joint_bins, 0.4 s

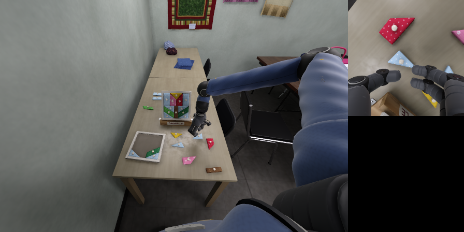R joints 97 54 -122 110 -64 -5 30, 667 -373 65, 0 1 -100, -41 91 1, 20, tips 0 -22 159, 15 21 160, -15 21 160. Torso joints 765. Base. Head -17 43. Camera 135 -33 810, 69 -21 -69, -30 -96 0

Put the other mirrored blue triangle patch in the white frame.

127 131 128 126 128 128 116 34 128 128 128 128 128 128 128 128 128 128 128 128 128 128 128
